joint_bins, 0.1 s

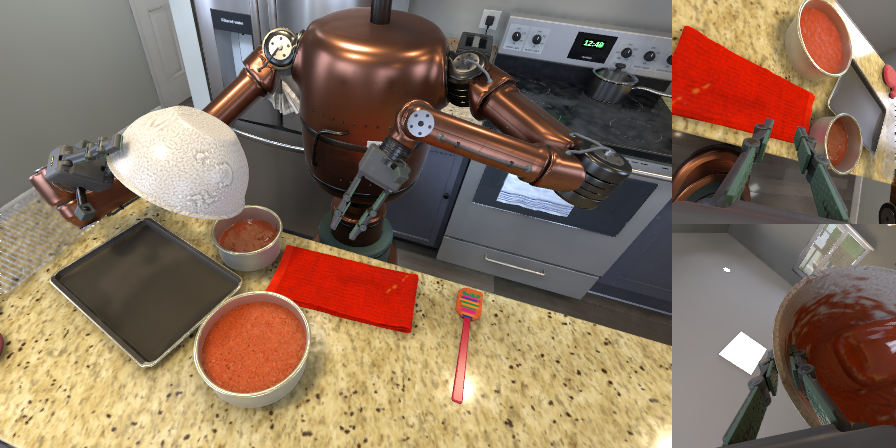R joints 37 40 -5 65 -19 83 46, 618 -303 360, 5 85 53, -59 45 -67, 18. L joints 67 59 -49 133 -112 78 93, 447 54 136, 43 -36 -83, 2 -91 41, 37. Torso joints 424. Camera 1029 175 712, -70 -18 -70, -28 96 4

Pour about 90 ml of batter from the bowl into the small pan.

129 130 128 132 125 128 126 1 128 128 128 128 128 128 128 69 128
